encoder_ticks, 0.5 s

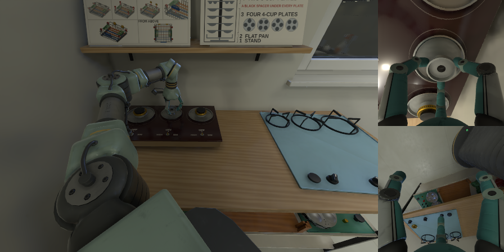R joints 122 65 -88 121 -115 140 98, 345 -318 304, 0 0 -100, 0 100 0, 142, tips 0 -82 147, 71 41 147, -71 41 147. L joints 98 75 -99 68 -129 106 49, 436 663 109, 0 14 -99, 0 99 14, 53, tips 0 35 146, 29 -18 145, -30 -17 145. Torso joints 374. Base. Head 50 40. Camera 78 67 558, 48 59 -65, 77 -64 0
3442,2784,1045,3422,743,3638,3158,142,0,-82,147,71,41,147,-71,41,147,3160,2907,917,2824,579,3254,2608,53,0,35,146,29,-18,145,-30,-17,145,374,0,0,2048,2622,2504

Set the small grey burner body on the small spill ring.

3441,2783,1045,3422,743,3638,3158,142,0,-82,147,71,41,147,-71,41,147,3139,2912,920,2833,590,3232,2625,39,0,21,141,11,-7,138,-11,-7,139,374,0,0,2048,2622,2504
